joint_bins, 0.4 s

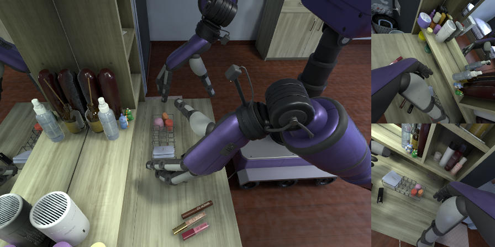R joints 85 -4 -90 83 52 -85 97, 711 227 88, -15 14 -98, 98 -9 -16, 168, tips 26 -19 216, 37 182 218, 7 183 219, -22 184 213, -49 181 180. L joints 14 35 12 117 43 -81 106, 792 522 172, 59 -69 -42, -40 -70 59, 168, tips 26 19 216, 37 -183 218, 7 -183 219, -22 -184 213, -49 -181 180. Torso joints 411. Camera 775 943 659, -6 -69 -72, -100 6 2

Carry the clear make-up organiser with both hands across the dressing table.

128 128 129 127 129 129 127 255 128 128 128 128 128 128 128 128 128 128 128 128 128 128 128 127 122 132 128 126 129 136 255 128 128 128 128 128 128 128 128 128 128 128 128 128 128 128 128
